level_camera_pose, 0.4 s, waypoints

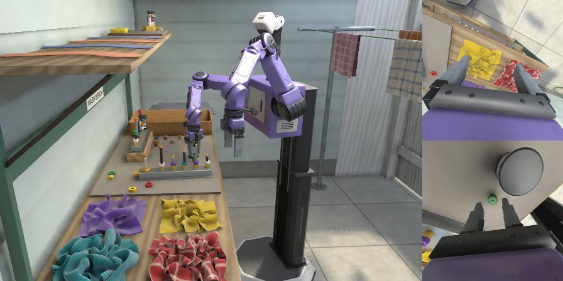R -91 680 1733, 0 100 0, 70 0 71, 40. L 80 458 1199, 0 100 0, 28 0 -96, 94. Base. Camera 749, 0 33 94, 100 0 0
R477670683500600500570500571040 L520614550500600500528500404094 B500500500

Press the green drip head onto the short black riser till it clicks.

R477671683500600500570500571040
